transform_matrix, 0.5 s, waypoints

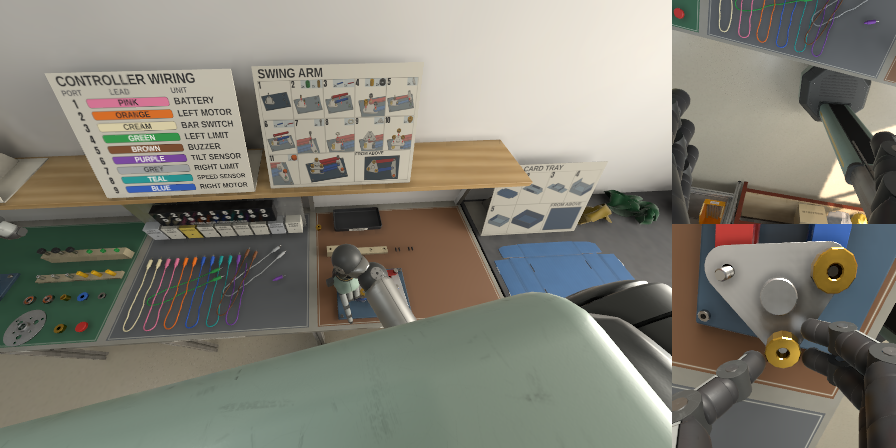R 352 -95 886, 0 0 -100, -98 -18 0, 27, tips 0 -23 145, 23 21 147, 0 21 147, -23 102 129. L 361 429 1403, 0 0 -100, 0 -100 0, 126, tips 0 76 145, 23 -74 147, 0 -74 147, -23 -74 147. Base. Head -13 56. Camera 122 -14 1639, 54 -13 -83, -22 -97 0
right matrix: 0.176 -0.984 -0.001 0.352 -0.984 -0.176 0.004 -0.095 -0.004 0.001 -1.000 0.886; gripper: 0.027; thumb: 0.000 -0.023 0.145; index: 0.023 0.021 0.147; middle: 0.000 0.021 0.147; ring: -0.023 0.102 0.129
left matrix: 1.000 0.001 -0.002 0.361 0.001 -1.000 -0.002 0.429 -0.002 0.002 -1.000 1.403; gripper: 0.126; thumb: 0.000 0.076 0.145; index: 0.023 -0.074 0.147; middle: 0.000 -0.074 0.147; ring: -0.023 -0.074 0.147
base: 0.000 0.000 0.000
head: -0.227 0.976

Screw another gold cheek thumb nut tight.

right matrix: 0.170 -0.985 -0.002 0.353 -0.985 -0.170 0.003 -0.096 -0.004 0.002 -1.000 0.886; gripper: 0.016; thumb: 0.000 -0.018 0.145; index: 0.023 0.016 0.147; middle: 0.000 0.016 0.147; ring: -0.023 0.101 0.131
left matrix: 1.000 0.001 -0.001 0.361 0.001 -1.000 -0.001 0.429 -0.001 0.001 -1.000 1.403
base: 0.000 0.000 -0.001
head: -0.225 0.976
